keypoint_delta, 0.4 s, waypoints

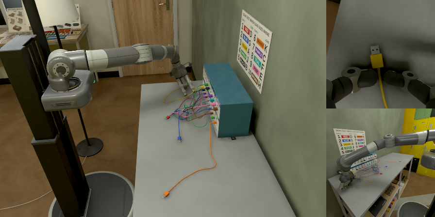R 98 888 1596, 26 97 4, 29 -3 -96, 8, tips 0 -16 157, 30 124 157, 0 15 160, -30 125 157. Base. Camera 893, -3 55 83, 100 5 0

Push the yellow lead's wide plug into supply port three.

R503502498495501509502501502t500499502i500500500m500500500r500500499 B500500500
